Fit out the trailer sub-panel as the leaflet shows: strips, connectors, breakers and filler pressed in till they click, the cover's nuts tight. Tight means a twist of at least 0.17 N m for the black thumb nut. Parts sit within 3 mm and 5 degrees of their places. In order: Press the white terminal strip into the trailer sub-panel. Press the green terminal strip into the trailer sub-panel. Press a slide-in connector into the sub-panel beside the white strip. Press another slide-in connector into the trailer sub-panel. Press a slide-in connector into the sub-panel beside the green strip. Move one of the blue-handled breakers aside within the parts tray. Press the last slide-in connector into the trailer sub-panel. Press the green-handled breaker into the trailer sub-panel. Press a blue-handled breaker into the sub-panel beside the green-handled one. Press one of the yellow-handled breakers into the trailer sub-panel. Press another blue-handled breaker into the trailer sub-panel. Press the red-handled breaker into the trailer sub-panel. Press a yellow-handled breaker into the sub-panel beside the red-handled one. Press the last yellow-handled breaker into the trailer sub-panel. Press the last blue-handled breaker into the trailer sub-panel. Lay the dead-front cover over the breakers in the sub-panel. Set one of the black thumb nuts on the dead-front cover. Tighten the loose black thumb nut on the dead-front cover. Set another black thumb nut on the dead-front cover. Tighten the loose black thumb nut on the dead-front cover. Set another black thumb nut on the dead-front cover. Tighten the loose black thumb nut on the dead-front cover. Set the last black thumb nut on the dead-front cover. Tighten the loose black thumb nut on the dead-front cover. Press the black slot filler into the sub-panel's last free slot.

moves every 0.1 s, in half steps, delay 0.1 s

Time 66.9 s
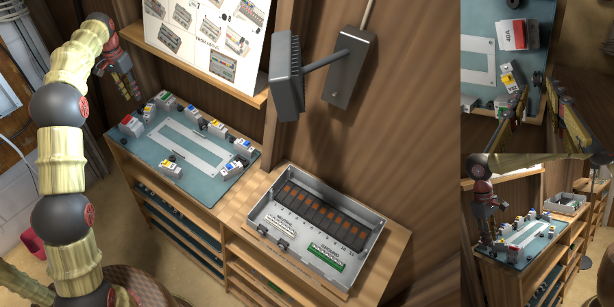C553 R408706478511599502411509546031e409622372

hold
hold
hold
R501510498
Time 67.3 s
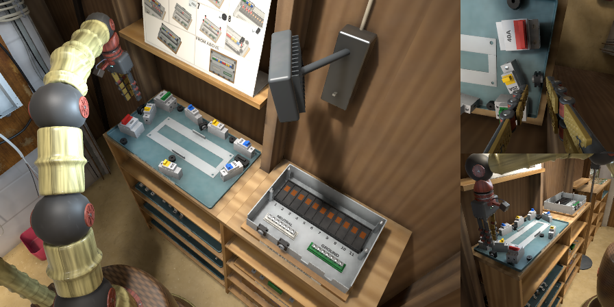C553 R408706478511599502411509546031e409622372

R504526497
R505540498501500498500
R505544498
R504544497
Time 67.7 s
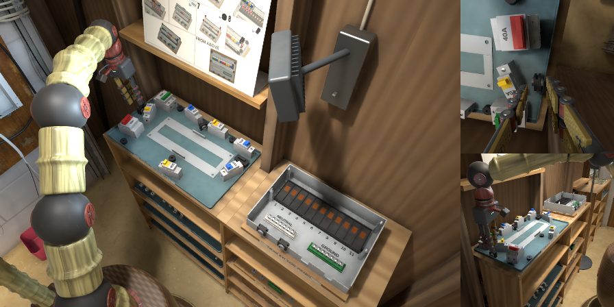C553 R409714478512599502412509546031e409624373

R504538497
R504528497
R504518497
R502508496
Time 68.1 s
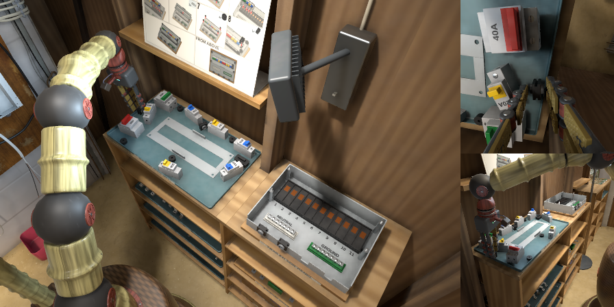C553 R409721478512599502412509546031e409625374

hold
hold
R499498497500500500469
hold
hold
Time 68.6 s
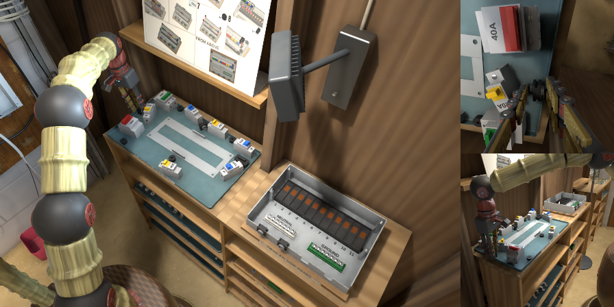C553 R409722478511599502412509546031e409626374

R502498496
hold
hold
hold
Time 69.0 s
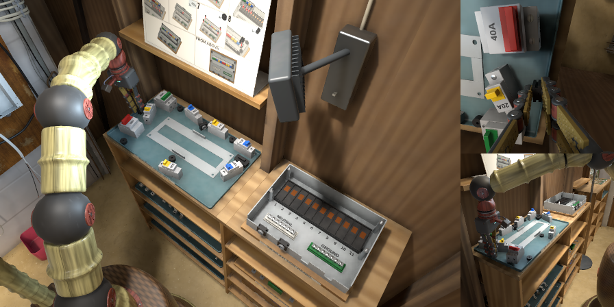C553 R409722478511599502412509546014e409626374

hold
hold
hold
R500486496
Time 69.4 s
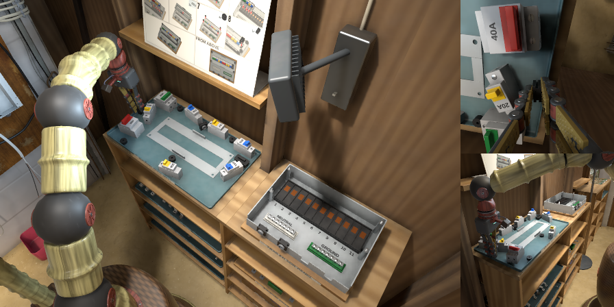C553 R409722478511599502412509546013e409626374

R499472493500498500500
R500454482500494500500
R503444463499488502500
R507436443500482504500
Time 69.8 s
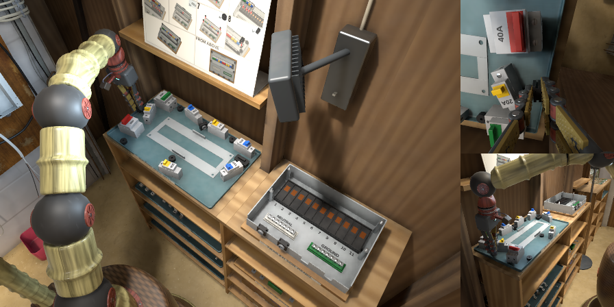C553 R409716476511599503410509543013e409621369

R514434424500478504500
R525440414498474504500
R539450410496472503500
R552462410496474503500
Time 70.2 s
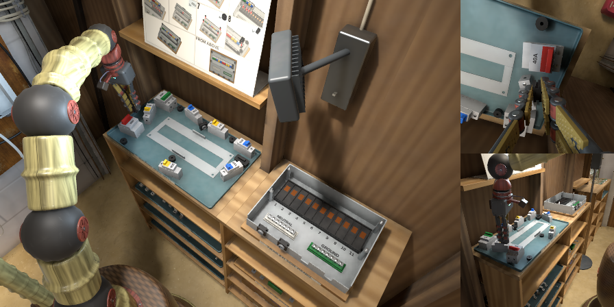C553 R412705462508600505404506529013e412610356

R561470410496476503500
R567478411497478501500
R571484413497478501500
R572488415498478499500
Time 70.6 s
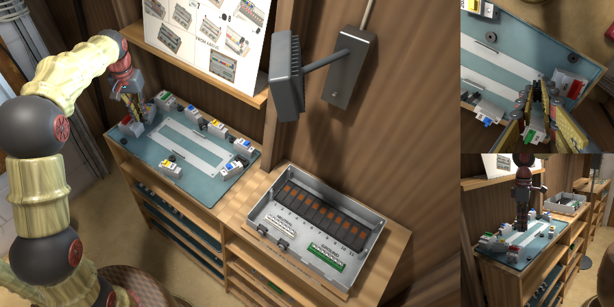C553 R424698443505600506401505510013e417601337

R576490417498480499500
R577492418498480499500
R579496419498480499500
R579496419498482499500
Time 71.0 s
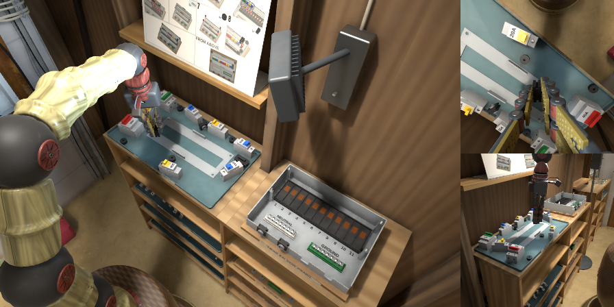C553 R442697423503600507400504492013e421595318

R580498422498482499500
R580498422498480499500
R582500423498482499500
R582500423498482499500
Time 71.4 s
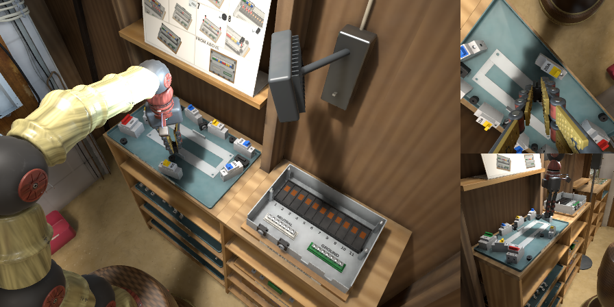C553 R457697408502600507402503480013e421594310

R583500421498482499500
R583502421496482498500
R584502423496482498500
R584504423498482499500
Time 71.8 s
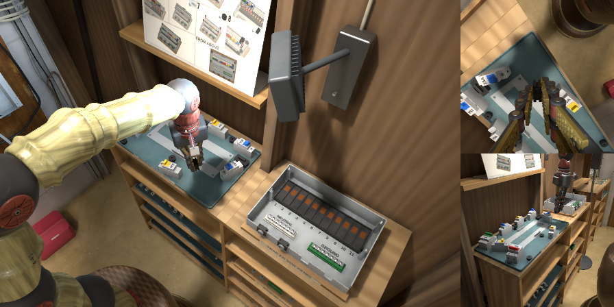C553 R476698390500600507406503465013e421593302

R584502423499482497500
R584502423499482497500
R584502423498484499500
R585502424496484498500
